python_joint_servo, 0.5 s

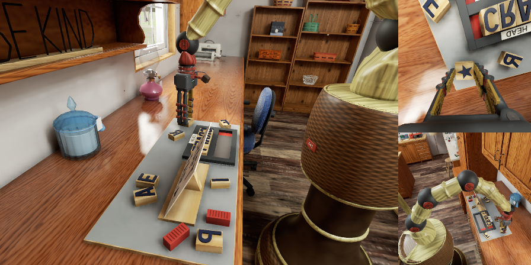R joints 16 39 24 81 0 36 11, 647 -180 44, 0 0 -100, 47 88 0, 49. Torso joints 228. Camera 656 652 396, -7 -89 -45, -100 6 4
arm.servo_j([0.287, 0.683, 0.413, 1.409, 0.007, 0.635, 0.199])
arm.gripper.move(0.049)
torso.move(0.228)

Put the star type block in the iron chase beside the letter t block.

arm.servo_j([0.288, 0.669, 0.410, 1.415, 0.007, 0.647, 0.198])
arm.gripper.move(0.038)
